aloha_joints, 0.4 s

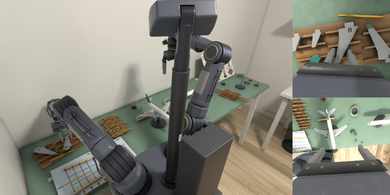R joints 10 2 7 80 -20 97 -6, 381 -351 391, 0 0 -100, 0 -100 0, 110. L joints 7 66 -7 46 -16 80 -6, 593 303 29, -26 1 -97, 4 100 0, 40. Torso joints 511. Base. Camera -383 373 848, 70 -48 -53, -58 -82 -1
[0.121, 1.156, -0.122, 0.808, -0.285, 1.395, -0.097, 0.37, 0.179, 0.031, 0.122, 1.397, -0.355, 1.685, -0.103, 1.00, 0.511, 0.000, 0.000, 0.000]

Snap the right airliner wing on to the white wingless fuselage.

[0.121, 1.154, -0.123, 0.820, -0.285, 1.384, -0.094, 0.21, 0.179, 0.031, 0.122, 1.397, -0.355, 1.685, -0.103, 1.00, 0.511, 0.000, 0.000, 0.000]
